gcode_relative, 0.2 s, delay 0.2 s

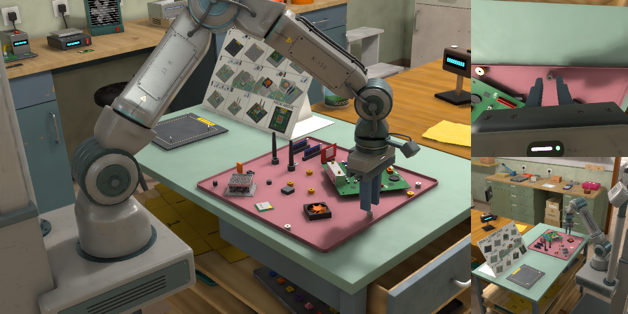R 520 -262 41, 1 -1 -100, -98 -22 -1, 23. Base. Camera -265 -983 626, 49 77 -41, 83 -56 -6

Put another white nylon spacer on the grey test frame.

G91 G1 X-0.2 Y0.2 Z-6.3 A0.2 B0.1 C0.0 S22.8
